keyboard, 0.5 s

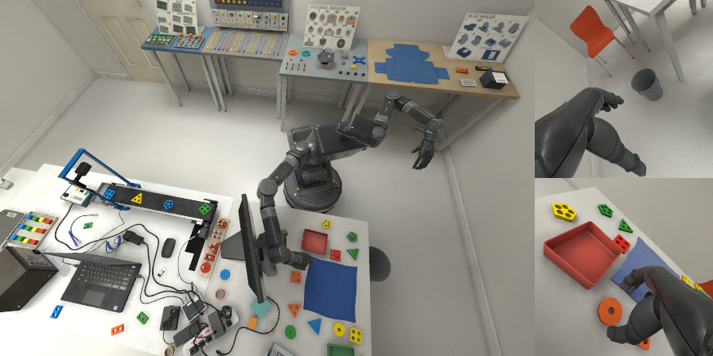R 121 1113 121, 0 100 0, 99 0 -13, 65, tips 15 7 124, 24 86 125, 6 86 125, -10 40 66, -21 39 59. L 872 1090 692, 0 100 0, 21 0 98, 96, tips 15 12 123, 21 -106 124, 4 -106 125, -13 -107 122, -28 -104 102. Base. Camera 1163, -3 88 47, 100 3 0

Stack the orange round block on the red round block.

R> a1 f31
